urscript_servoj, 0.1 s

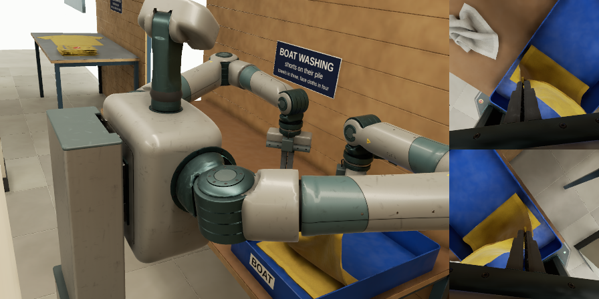R joints 101 38 -95 124 -86 86 -49, 505 -143 1049, 7 0 -100, -71 -71 -5, 4. L joints 100 34 -95 123 93 -86 134, 502 114 1041, 7 0 -100, 71 -71 5, 3. Torso joints 743. Base. Camera -241 -735 1611, 48 79 -40, 87 -49 8
servoj([1.7580, 0.6580, -1.6535, 2.1567, -1.5002, 1.5096, -0.8625]) # right
rq_move(247) # right
servoj([1.7456, 0.5857, -1.6585, 2.1450, 1.6288, -1.4978, 2.3412]) # left
rq_move(250) # left
set_torso([0.743])
set_base([0.000, 0.000, 0.0000])

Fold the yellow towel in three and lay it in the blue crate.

servoj([1.7399, 0.6667, -1.6624, 2.2065, -1.5138, 1.5010, -0.8216]) # right
rq_move(255) # right
servoj([1.7376, 0.5865, -1.6801, 2.1944, 1.6176, -1.4763, 2.3886]) # left
rq_move(255) # left
set_base([0.000, 0.000, -0.0002])
